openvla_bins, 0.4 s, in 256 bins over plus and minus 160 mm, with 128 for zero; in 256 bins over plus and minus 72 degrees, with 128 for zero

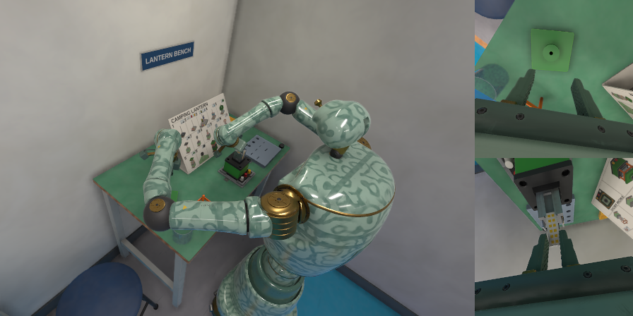R 9 -55 1128, 26 16 95, -81 -50 31, 18. L -282 85 981, -20 71 67, 6 -68 73, 58. Base. Camera 923, 20 -71 -67

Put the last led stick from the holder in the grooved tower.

124 141 140 128 128 128 33 128 128 128 128 128 128 135 128 128 128
